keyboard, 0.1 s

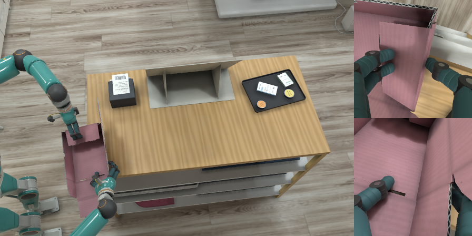R -300 1352 468, -23 52 82, 83 -33 45, 57, tips 0 -36 145, 12 37 146, -12 38 147. L -425 1307 632, 11 97 -22, -30 24 92, 43, tips 0 26 144, 12 -34 145, -12 -35 145. Base. Camera 2203, 1 88 47, 100 -1 0

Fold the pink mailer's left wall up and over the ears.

R> a1 r6 w1 j1 z4 thumb 0 -1 1 L> d6 r13 s1 k2 l2 x15 thumb 0 -1 -1
